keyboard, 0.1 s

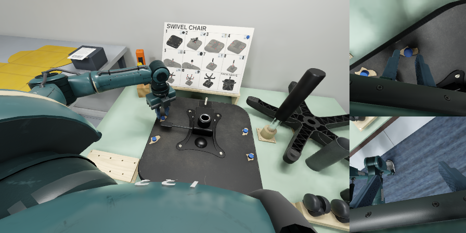R 484 335 -98, -1 100 -1, 85 0 -53, 110. L -54 473 441, 0 100 0, 84 0 55, 30. Base. Head 32 48. Camera 586, 0 74 67, 100 0 0

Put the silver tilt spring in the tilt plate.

L> a10 r13 s9 q1
